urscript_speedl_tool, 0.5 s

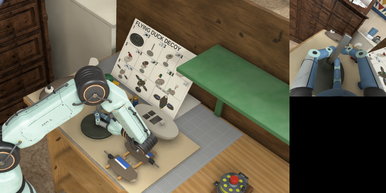R -115 1169 1214, -73 6 68, 68 2 73, 23, tips 0 -15 147, 10 12 145, -26 13 145. Base. Camera 1268, 4 66 75, 100 -6 0

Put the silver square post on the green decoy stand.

speedl(in_tool([0.000, 0.000, 0.000, 0.00, 0.00, 0.00]), a=5)
rq_move(151)
set_thumb([0.000, -0.051, 0.003])
set_index([0.040, 0.024, 0.005])
set_middle([-0.023, 0.021, 0.002])
set_base([0.000, 0.000, 0.000])
